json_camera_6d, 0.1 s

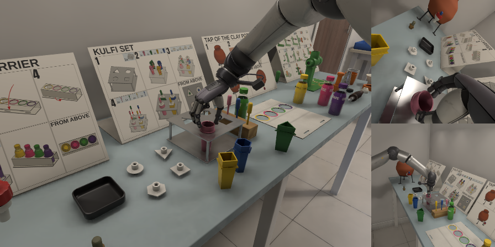R 59 -5 666, -3 89 45, -96 11 -27, 37, tips 13 13 105, 20 63 105, 5 61 105, -8 36 47. Base. Camera 399, 2 -89 -46
{"arm": {"position": [0.059, -0.005, 0.666], "rotation": [0.292, 0.437, -0.851, -0.956, 0.108, -0.273], "gripper": 0.037, "thumb": [0.013, 0.013, 0.105], "index": [0.020, 0.063, 0.105], "middle": [0.005, 0.061, 0.105], "ring": [-0.008, 0.036, 0.047]}, "base": [0.000, 0.000, 0.000]}

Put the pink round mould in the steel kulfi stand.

{"arm": {"position": [0.067, -0.010, 0.628], "rotation": [0.271, 0.438, -0.857, -0.962, 0.098, -0.254], "gripper": 0.055, "thumb": [0.013, 0.005, 0.105], "index": [0.020, 0.073, 0.105], "middle": [0.005, 0.073, 0.105], "ring": [-0.008, 0.034, 0.051]}, "base": [0.000, 0.000, 0.000]}
